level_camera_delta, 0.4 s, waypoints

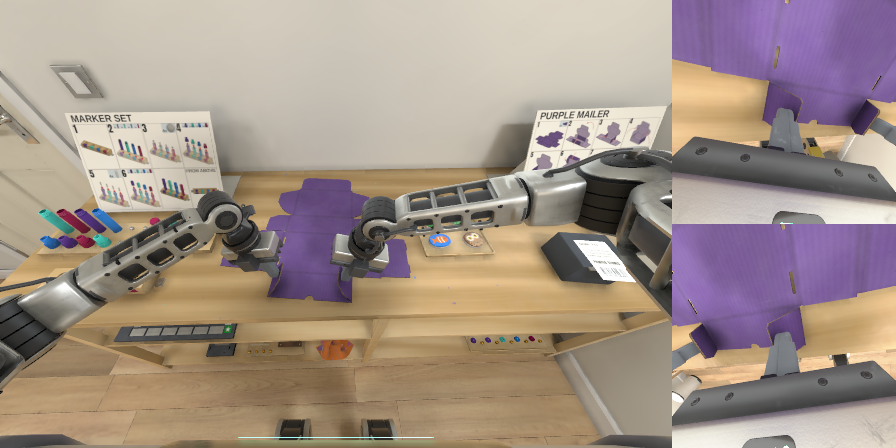R 24 482 263, -24 97 2, 97 24 -6, 0. L -152 483 273, 24 97 -1, 97 -24 -6, 0. Base. Head 0 49. Camera 1342, 0 75 66, 100 0 0

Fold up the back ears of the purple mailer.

R576488529498500479500 L428487539501500521500 B500500500
